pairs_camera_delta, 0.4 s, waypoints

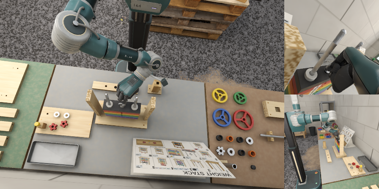R -79 34 719, -34 63 70, -63 41 -66, 0, tips 21 44 81, 17 50 125, 6 43 74, -10 40 66, -22 39 60. Base. Camera 933, 10 -34 -93

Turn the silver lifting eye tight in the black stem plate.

position x=-13 y=+22 z=-9 rotation rx=+0.4 ry=+0.2 rz=-0.4 thumb thumb_x=+0 thumb_y=+0 thumb_z=+0 index index_x=+1 index_y=-7 index_z=-2 middle middle_x=+0 middle_y=+0 middle_z=+0 ring ring_x=+0 ring_y=+0 ring_z=+1 little little_x=+0 little_y=+0 little_z=+0 | base forward=+0 left=+1 turn_left=+0.2
